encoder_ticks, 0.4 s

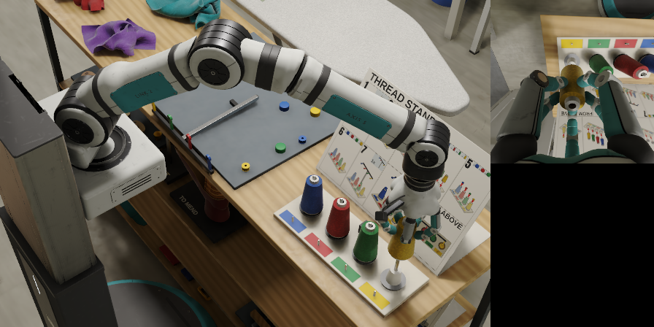R joints 52 48 66 0 67 -90, 473 -533 1049, 0 0 -100, 79 62 0, 35, tips 0 -25 145, 25 -8 146, 15 20 146, -15 21 146, -24 -8 145. Torso joints 751. Base. Camera -344 -1069 2259, 41 54 -74, 80 -60 0
2642,2590,2797,2049,2807,1019,35,0,-25,145,25,-8,146,15,20,146,-15,21,146,-24,-8,145,751,0,0,2048

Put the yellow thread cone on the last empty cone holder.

2643,2651,2814,2049,2729,1018,20,0,-13,140,9,-1,137,7,9,140,-4,8,138,-10,-7,139,751,0,0,2048
